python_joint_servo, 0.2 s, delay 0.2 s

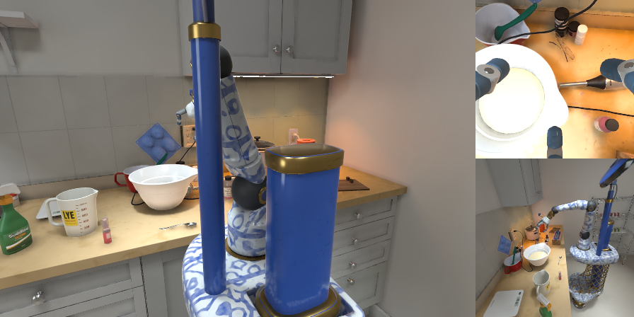R joints -107 20 -118 111 43 38 85, 555 42 348, 71 7 -70, -27 -89 -37, 95, tips 0 -56 147, 48 28 146, -48 28 146. Torso joints 581. Base. Camera -542 294 497, 89 -38 -25, -39 -92 -1
arm.servo_j([-1.874, 0.342, -2.062, 1.945, 0.745, 0.660, 1.487])
arm.gripper.move(0.095)
arm.move_thumb(0.000, -0.056, 0.147)
arm.move_index(0.048, 0.028, 0.146)
arm.move_middle(-0.048, 0.028, 0.146)
torso.move(0.581)
base.move(0.000, 0.000, 0.000)

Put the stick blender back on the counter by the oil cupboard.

arm.servo_j([-1.887, 0.343, -2.072, 1.948, 0.753, 0.658, 1.471])
arm.move_thumb(0.000, -0.055, 0.147)
arm.move_middle(-0.049, 0.028, 0.147)
